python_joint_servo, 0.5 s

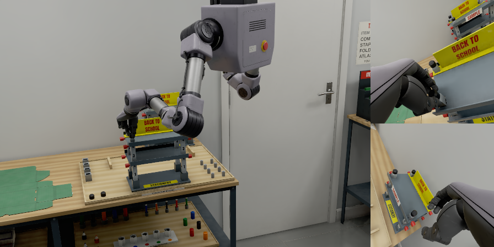R joints 13 13 127 12 -102 8, 481 -310 1250, 0 0 -100, 100 0 0, 38, tips 15 20 124, 23 73 125, 5 73 126, -11 40 66, -27 38 59. L joints -27 34 133 30 -59 6, 357 305 1123, 5 -9 -100, -95 31 -7, 13, tips 13 -32 124, 22 -59 126, 5 -61 125, -12 -43 55, -28 -40 51. Torso joints 726. Base. Camera -992 1493 1738, 63 -72 -31, -76 -65 -4
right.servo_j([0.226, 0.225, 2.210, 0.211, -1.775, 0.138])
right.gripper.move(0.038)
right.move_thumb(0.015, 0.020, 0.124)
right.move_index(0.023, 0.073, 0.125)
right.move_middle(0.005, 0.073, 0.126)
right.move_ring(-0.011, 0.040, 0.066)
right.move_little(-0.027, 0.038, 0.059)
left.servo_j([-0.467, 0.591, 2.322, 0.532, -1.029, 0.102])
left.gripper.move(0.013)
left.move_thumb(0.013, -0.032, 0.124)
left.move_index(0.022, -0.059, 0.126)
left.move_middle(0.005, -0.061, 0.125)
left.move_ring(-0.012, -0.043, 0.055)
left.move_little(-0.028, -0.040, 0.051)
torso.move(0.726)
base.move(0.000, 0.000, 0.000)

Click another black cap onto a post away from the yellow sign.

right.servo_j([0.228, 0.225, 2.212, 0.212, -1.779, 0.139])
right.move_middle(0.005, 0.073, 0.125)
right.move_ring(-0.012, 0.041, 0.065)
right.move_little(-0.027, 0.037, 0.059)
left.servo_j([-0.466, 0.616, 2.327, 0.543, -1.038, 0.125])
left.gripper.move(0.000)
left.move_thumb(0.023, -0.082, 0.091)
left.move_index(0.019, -0.028, 0.109)
left.move_middle(0.005, -0.036, 0.110)
left.move_ring(-0.012, -0.043, 0.056)
left.move_little(-0.027, -0.040, 0.051)
